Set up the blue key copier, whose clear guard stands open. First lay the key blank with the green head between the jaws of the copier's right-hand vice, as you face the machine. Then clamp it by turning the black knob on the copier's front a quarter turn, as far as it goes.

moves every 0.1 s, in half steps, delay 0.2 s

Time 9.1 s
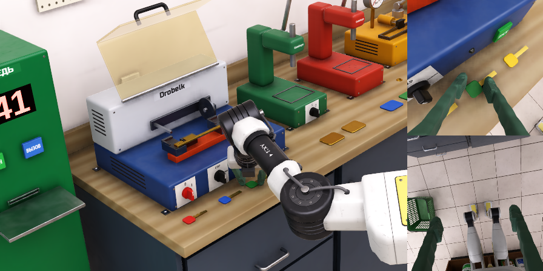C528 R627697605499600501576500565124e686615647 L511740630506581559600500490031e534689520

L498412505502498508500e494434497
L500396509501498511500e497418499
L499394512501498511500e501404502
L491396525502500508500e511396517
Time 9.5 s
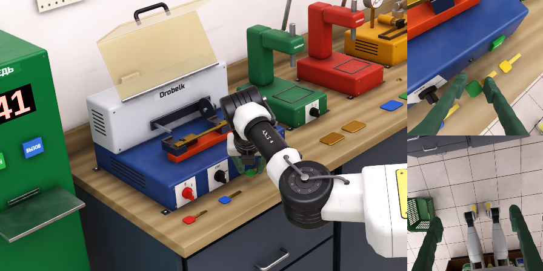C528 R627697605499600501576500565124e686615647 L510729632503581559600503491031e533681520

L481404540502500508500e524406539
L470424562501498511500e534426570
L462450577501498511500e543440588
L460478581503498510500e551454590
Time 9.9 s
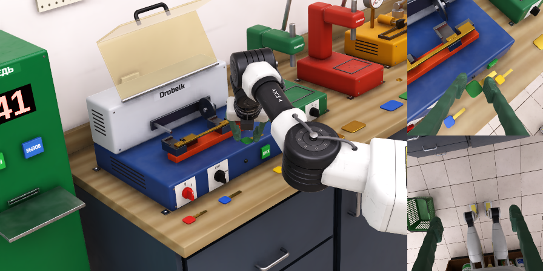C528 R627697605499600501576500565124e686615647 L508707637498580560599510491031e535661524

L459494575503498510500e557470592
L465504565502498508500e557486592
L473504551501498506500e555496581
L477508542501498506500e549508569
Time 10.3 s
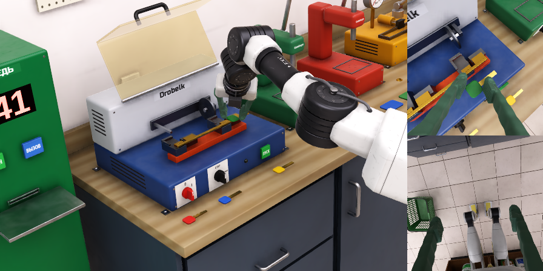C528 R627697605499600501576500565124e686615647 L500701652492579561598516492031e546650544

L477508537501498506500e551522573
L479504536503498505500e548532563
L482502535
L481502533
